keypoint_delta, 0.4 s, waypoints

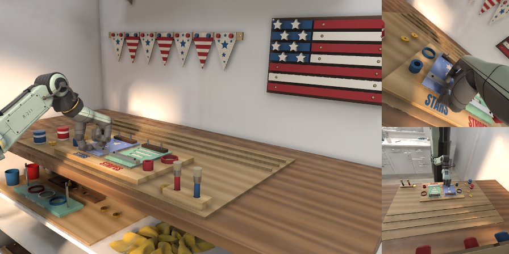R -298 347 1051, 5 100 6, 65 -8 76, 5, tips 23 39 128, 24 71 130, 8 54 76, -13 52 67. Base. Camera 380, 0 24 97, 100 -2 0

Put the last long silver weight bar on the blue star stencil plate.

R500502500497501497503500503t500498500i500502500m500500501r500499500 B500500500
